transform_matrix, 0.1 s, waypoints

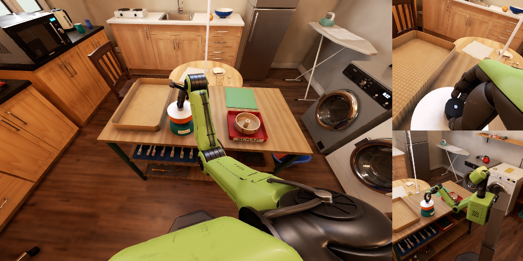R 658 -77 186, 9 34 -94, 97 -26 0, 31, tips 10 24 124, 24 69 125, 7 70 125, -10 43 56. Base. Head -15 52. Camera 123 -20 632, 60 -16 -79, -26 -97 0
matrix: 0.245 0.965 0.093 0.658 0.903 -0.262 0.342 -0.077 0.354 0.000 -0.935 0.186; gripper: 0.031; thumb: 0.010 0.024 0.124; index: 0.024 0.069 0.125; middle: 0.007 0.070 0.125; ring: -0.010 0.043 0.056
base: 0.000 0.000 0.000
head: -0.260 0.906

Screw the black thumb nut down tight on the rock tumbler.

matrix: 0.215 0.974 0.075 0.659 0.921 -0.228 0.317 -0.078 0.326 0.001 -0.945 0.196; gripper: 0.033; thumb: 0.010 0.022 0.124; index: 0.024 0.071 0.125; middle: 0.007 0.072 0.125; ring: -0.010 0.041 0.057
base: 0.000 0.000 -0.001
head: -0.259 0.904
